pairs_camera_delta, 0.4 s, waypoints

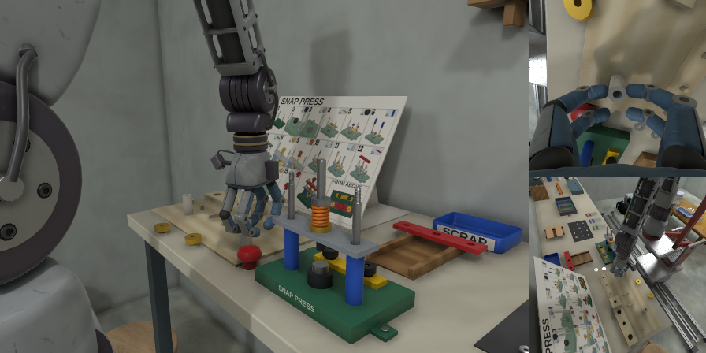R -20 100 684, 3 97 22, 57 -20 80, 21, tips 18 -18 131, 18 18 131, -18 19 130, -18 -19 131. Camera 1104, -2 -97 -22

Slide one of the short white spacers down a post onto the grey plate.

position x=+0 y=+0 z=+0 grip=+1 thumb thumb_x=+0 thumb_y=-3 thumb_z=+0 index index_x=+0 index_y=-1 index_z=-1 middle middle_x=+0 middle_y=-8 middle_z=+0 ring ring_x=+0 ring_y=+8 ring_z=+0
